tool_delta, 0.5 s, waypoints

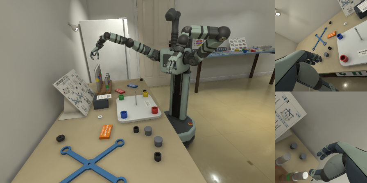R -440 203 1374, 1 100 1, -99 1 -15, 36, tips 13 15 104, 20 63 105, 5 63 105, -9 34 55. L 211 228 850, 0 100 0, 70 0 71, 81, tips 13 10 103, 18 -89 104, 3 -89 105, -11 -90 102. Base. Camera 521, -2 40 92, 100 5 0

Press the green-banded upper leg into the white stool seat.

R500498499500500500501t500500500i500500500m500500500r500500500 L499501500500500500500 B499501499
